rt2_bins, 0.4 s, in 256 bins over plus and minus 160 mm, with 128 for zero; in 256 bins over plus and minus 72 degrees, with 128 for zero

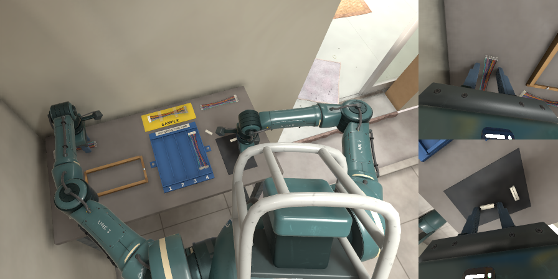R 402 -100 816, 0 0 -100, 98 -21 0, 39. L 600 426 812, -1 0 -100, -100 1 1, 37. Base. Camera -9 158 1812, 44 -14 -89, -30 -95 1

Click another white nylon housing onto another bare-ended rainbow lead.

0 128 129 127 128 128 128 255 128 128 128 128 128 128 254 128 128 128
